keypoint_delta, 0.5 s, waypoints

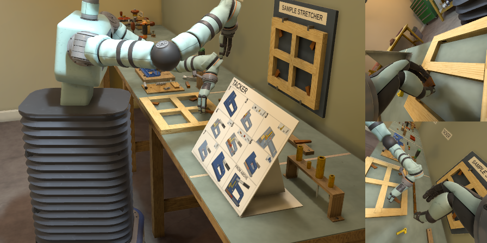R 149 386 1609, -13 99 3, 33 1 94, 39, tips 13 14 105, 18 65 105, 4 66 105. L 85 646 1725, 0 100 -2, 28 2 96, 16, tips 11 -25 104, 19 -54 105, 4 -54 105. Base. Camera 693, 0 37 93, 100 0 0

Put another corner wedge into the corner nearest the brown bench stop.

R555569566492498497489498507t500499500i500500500m500500500 L501500501494500486503500514t503480493i499511496m500509496 B500500500
